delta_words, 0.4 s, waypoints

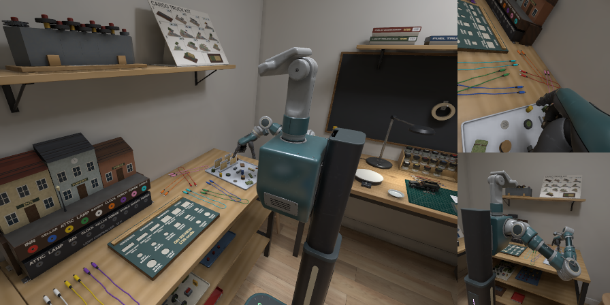R 98 528 1143, -4 100 -5, -100 -4 -5, 72, tips 15 -12 123, 15 105 124, 6 44 74, -10 40 66, -22 39 60. Base. Camera 680, 1 40 91, 100 -2 0

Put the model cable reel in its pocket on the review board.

R right 12 down 2 away 5 tipaway 3 ccw 1 tipright 2 close 1t500500500i500500500m500500500r500500501l500500500 B500500500
